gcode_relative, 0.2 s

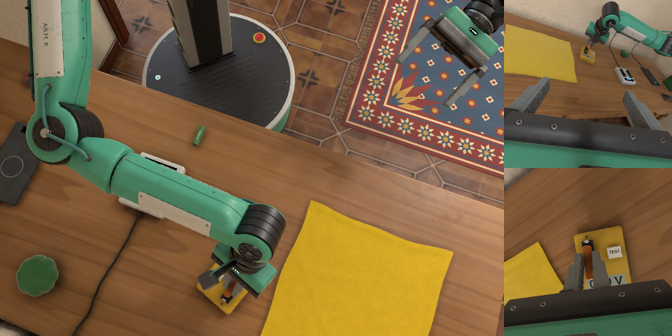R 758 -245 75, 22 -36 -90, -91 -42 -5, 13. L 578 232 242, 35 -88 -32, -86 -44 27, 110. Camera 814 -226 954, -28 13 -95, 41 91 0

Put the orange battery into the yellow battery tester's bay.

T1 G91 G1 X2.1 Y-2.0 Z-8.2 A1.9 B0.7 C-0.4 S7.5
